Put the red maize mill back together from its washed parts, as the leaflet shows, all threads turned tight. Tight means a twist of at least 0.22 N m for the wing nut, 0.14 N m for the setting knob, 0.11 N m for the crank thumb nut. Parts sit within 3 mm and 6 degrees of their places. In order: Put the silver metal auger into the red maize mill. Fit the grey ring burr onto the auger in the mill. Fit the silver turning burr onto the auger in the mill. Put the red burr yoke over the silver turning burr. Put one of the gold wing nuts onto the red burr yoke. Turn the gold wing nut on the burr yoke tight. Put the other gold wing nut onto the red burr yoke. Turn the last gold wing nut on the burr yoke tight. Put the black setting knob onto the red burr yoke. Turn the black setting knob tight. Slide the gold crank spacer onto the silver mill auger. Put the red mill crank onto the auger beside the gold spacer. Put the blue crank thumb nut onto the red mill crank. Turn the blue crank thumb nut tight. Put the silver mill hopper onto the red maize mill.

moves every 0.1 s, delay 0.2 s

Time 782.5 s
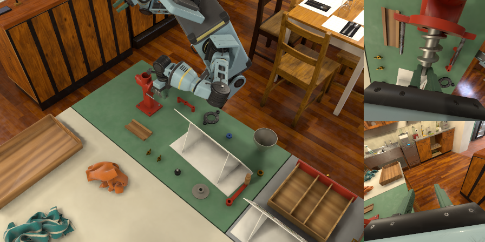C550 R401787709420540455451500587050e441826780 L481832568505600495567500575016e545793537

L499500501
L497500503
L496500504
L496500505
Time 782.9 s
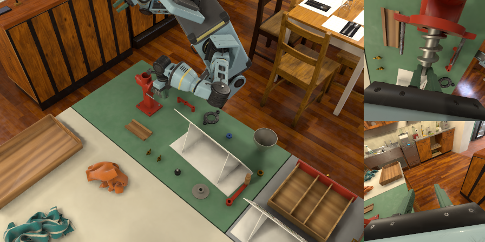C550 R401787709420540455451500587050e441826780 L481832568505600496567500574016e544793537

L496500504
L496500504
L496500504
L496500504
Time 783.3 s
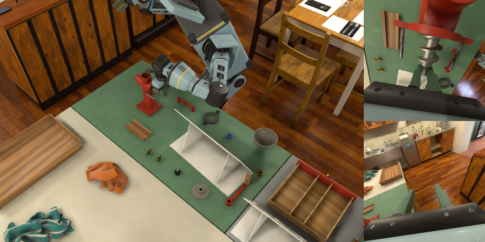C550 R401787709420540455451500587050e441826780 L479832570505600496567500574016e542793537

L496500504
L496500504
L496500504
L495500505
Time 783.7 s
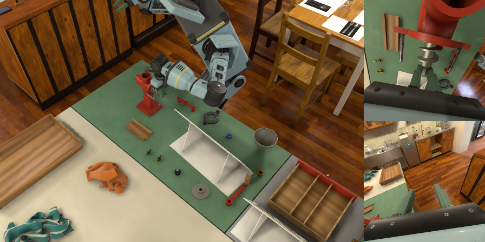C550 R401787709420540455451500587050e441826780 L477832571505600496567500574015e540793538

L494500506
L499500501500500500500
L503500497500500500500
hold
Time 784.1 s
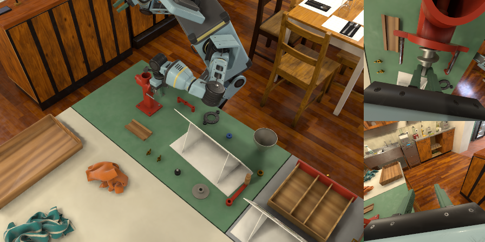C550 R401787709420541455451500587050e441826780 L476832572506600495567500574015e538793538

hold
hold
hold
hold
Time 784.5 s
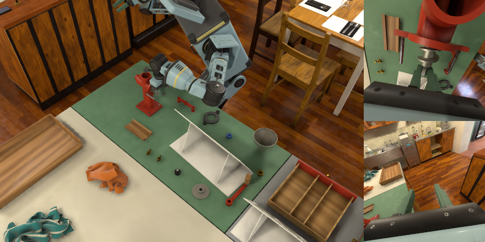C550 R401787709420540455451500587050e441826780 L476832571506600495567500574015e539793538

L501500500501501500500
L501499500
L500499502
L498499504
L496499505
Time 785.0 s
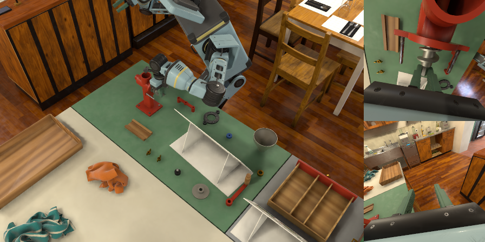C550 R401787709420541455451500587050e441826780 L477832571506600496567499574015e539793538

L496499505
L497499503
hold
hold
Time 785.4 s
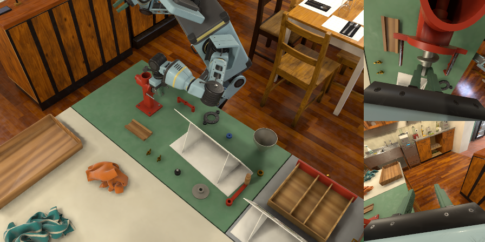C550 R401787709420541455451500587050e441826780 L475832573506600496567499574015e537793538

L495499506
L489499512
L485499514
L486499514
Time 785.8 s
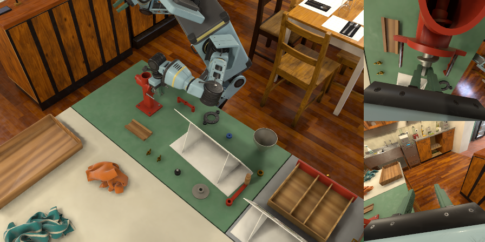C550 R401787708420540455451500587050e441826780 L474832574506600496567499574015e534792539

L490499510
L494499506
L497500503
hold
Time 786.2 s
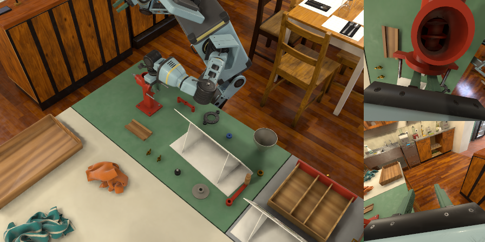C550 R401787709420541455451500587050e441826780 L468832579506600496567499574015e528792540

hold
L499499502
L498500503
L497500503
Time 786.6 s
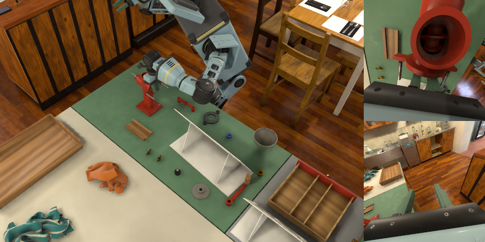C550 R401787709420540455451500587050e441826780 L468832580506600496567499574015e527792540

L497500504
hold
hold
hold
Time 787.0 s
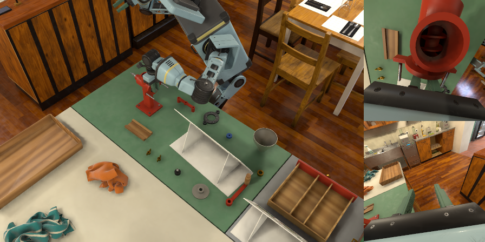C550 R401787708420540455451500587050e441826780 L467832580506600495567499574015e526792541

L499500501500500500500
hold
hold
hold
L500500500500500500500
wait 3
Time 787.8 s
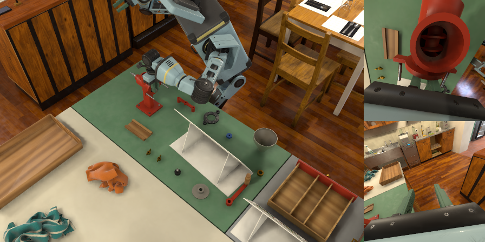C550 R401787709420540455451500587050e441826780 L467832580506600495567499574015e526792541

L500500500500500500529
hold
hold
hold
hold
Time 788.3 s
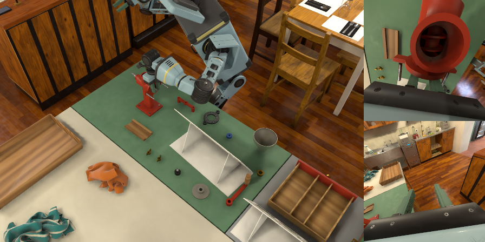C550 R401787709420540455451500587050e441826780 L467832580506600495567499574037e526792541

hold
L500497500500500501500
L501484500501501502500
L501469499501501506500
L499459497501499516500
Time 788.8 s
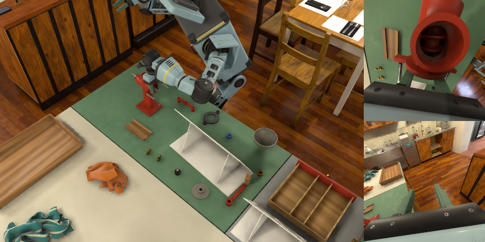C550 R401787709420540455451500587050e441826780 L467831580505600495567500574044e527791541

L498456495501497526500
L497455495503494531500
L496457495506490531500
L495459495509487530500
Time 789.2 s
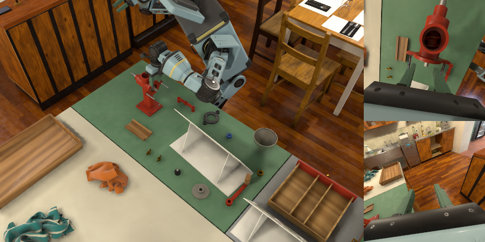C550 R401787709420540455451500587050e441826780 L466813578477597497562518576044e539788538

L494460495510485529506
L491462495512483526500e527501500
L488466495514483524500e520500501
L483474495514484521500
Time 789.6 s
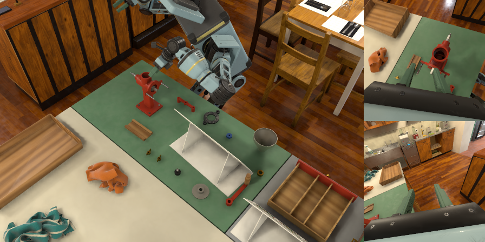C550 R401787709420540455451500587050e441826780 L464795576437577498533529590050e554789537

L478482495513484518500
L473491496513484517500
L472498497513485517500
L481506499511488514500
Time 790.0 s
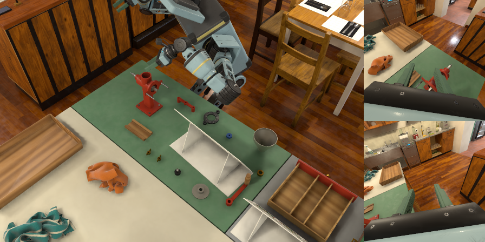C550 R401787709420540455451500587050e441826780 L456784574417555493502515599050e555790537

L491511502508491510500
L498507502505495505500
L500502501
hold
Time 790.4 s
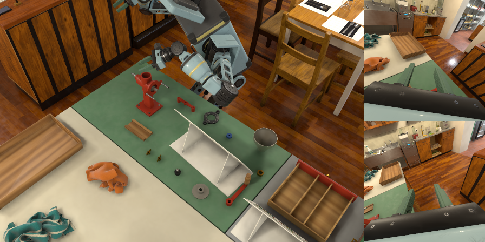C550 R401787709420540455451500587050e441826780 L448787574410541485484500599050e554793537

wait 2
B499502500
B497505500
B496508500
B494511500
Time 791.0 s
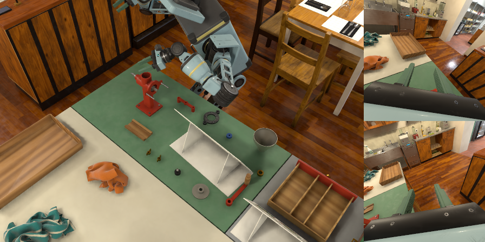C550 R401787709420541455451500587050e442826779 L449787574410540485483499599050e554793536

B492514500
B491517500
B489520499
B488522499
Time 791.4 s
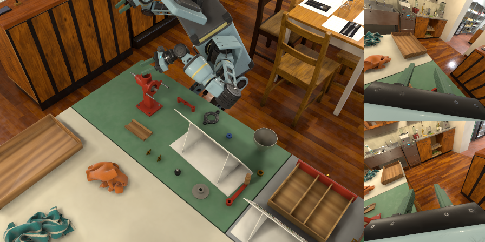C550 R406787704420540455451500587050e447826775 L453787570410541485483499599050e559793532

B487524500
B485527500
B484529499
L501500499 B483531499
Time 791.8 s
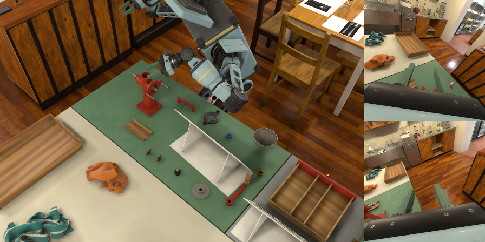C550 R414787697420540455451500587050e456826767 L462787562410540485484499599050e568793523

B482533500
B481535500
B480536500
B480537499
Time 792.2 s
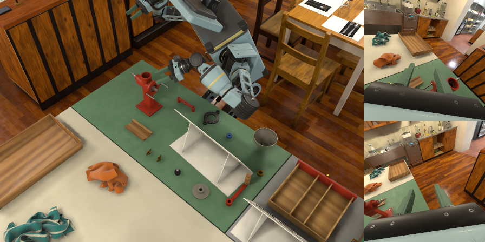C550 R427787686420540455451500587050e469826756 L474787552410540486484499599050e580793512

B480538499
B479538499
B478538500
B479539500
